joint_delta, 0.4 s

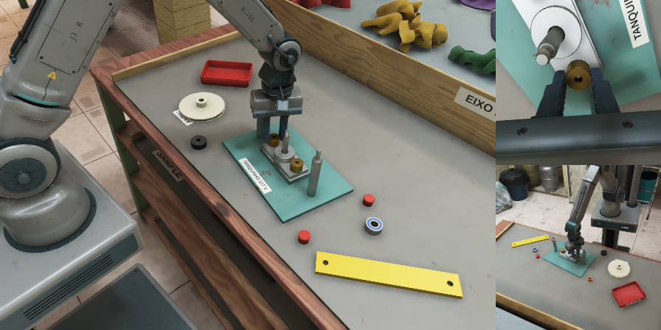R joints 10 35 -5 104 5 41 108, 551 -128 74, 0 0 -100, -81 59 0, 27. Torso joints 493. Base. Camera 15 -579 661, 50 51 -70, 71 -70 0

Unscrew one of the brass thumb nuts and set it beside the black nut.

R592499623504389496128473
